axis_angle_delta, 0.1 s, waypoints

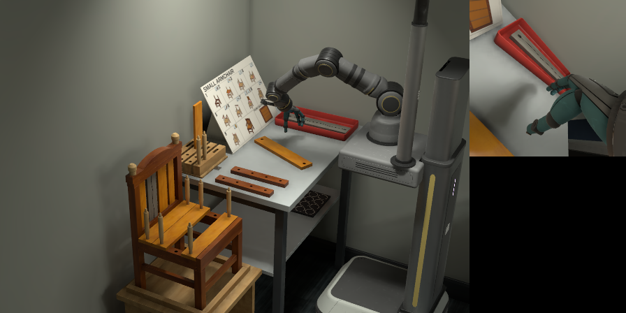R 487 -80 387, -11 2 -99, -29 -96 1, 74, tips 13 -4 104, 18 83 105, 4 83 106. Base. Camera -732 2514 1782, 44 -76 -47, -87 -50 0

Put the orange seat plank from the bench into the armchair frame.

position: -0.7 10.0 -1.4; rotation: -0.22 -0.72 -0.66 8.4; gripper: 7.5; thumb: 0.0 0.0 0.0; index: 0.0 0.0 0.0; middle: 0.0 0.0 0.0
base: 0.0 0.0 0.0
